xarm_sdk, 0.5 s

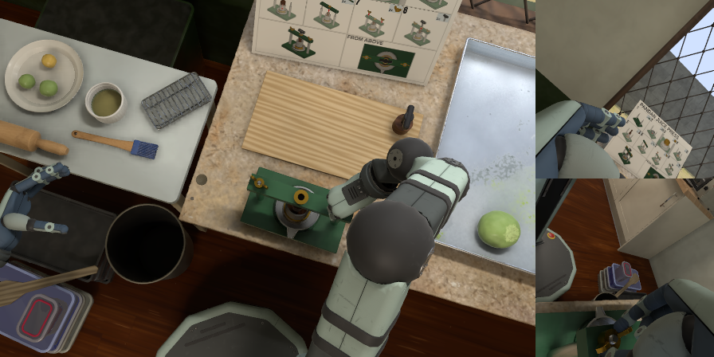R 340 -380 174, -2 -5 -100, -7 100 -5, 8, tips 10 24 104, 13 54 105, 6 36 60, -8 34 54. L 482 59 349, -13 -99 5, -98 14 12, 81, tips 13 10 103, 18 -89 104, 3 -89 105, -11 -90 102. Base. Camera 249 -194 1093, 21 -7 -98, -32 -95 0
right.set_servo_cartesian([340.4, -380.2, 174.2, -177.2, -1.4, -175.9])
right.set_gripper_position(89)
right.move_thumb(10.4, 24.1, 104.0)
right.move_index(12.7, 54.0, 104.8)
right.move_middle(5.6, 36.4, 60.1)
right.move_ring(-8.2, 33.6, 54.0)
left.set_servo_cartesian([482.3, 59.3, 349.5, 68.5, -82.4, 13.6])
left.set_gripper_position(850)
left.move_thumb(12.6, 10.3, 103.3)
left.move_index(17.8, -89.0, 104.3)
left.move_middle(3.3, -89.5, 105.3)
left.move_ring(-10.6, -90.1, 102.1)
base.move(0.0, 0.0, 0.0)

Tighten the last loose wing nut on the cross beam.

right.set_servo_cartesian([340.1, -380.8, 174.7, -176.8, -1.4, -199.6])
right.set_gripper_position(108)
right.move_thumb(12.4, 22.0, 104.0)
right.move_index(12.7, 56.3, 105.0)
right.move_middle(5.6, 36.5, 60.5)
right.move_ring(-8.3, 33.6, 54.1)
left.set_servo_cartesian([482.3, 59.1, 349.5, 68.4, -82.5, 13.7])
base.move(0.1, -0.1, 0.0)
